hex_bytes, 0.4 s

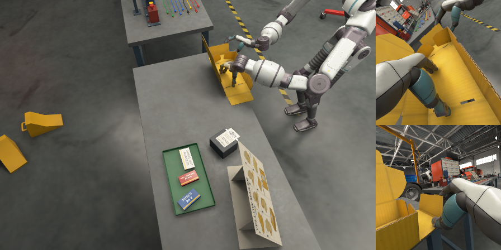R 197 1311 1617, -81 55 -19, -51 -52 69, 51, tips 20 24 152, 30 96 155, 6 96 154. L 174 1329 1336, -12 99 -4, 39 2 -92, 119, tips 22 12 151, 30 -130 153, 6 -130 154. Base. Camera 2149, -6 81 58, 100 8 0

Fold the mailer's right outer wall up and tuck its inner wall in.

8F375F7D98A27594F185780E7D980A8008008008008008008008008008008008001A5800800800800800800800800800800800800
